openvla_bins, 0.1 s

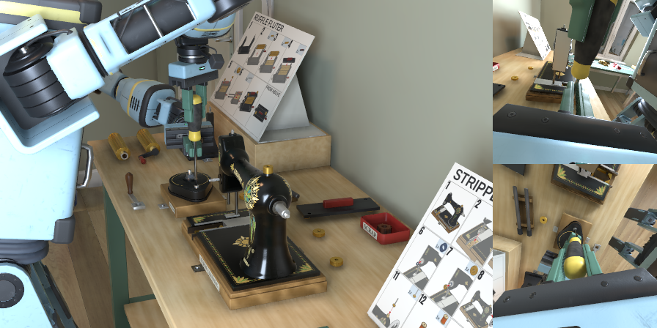R -113 -110 1614, 0 94 35, -61 28 -74, 29. L -115 -30 1648, 22 40 -89, -98 8 -20, 6. Base. Camera 696, 0 -94 -35

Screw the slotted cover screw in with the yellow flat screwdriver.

129 128 128 128 135 131 100 128 128 128 128 128 128 16 128 128 128
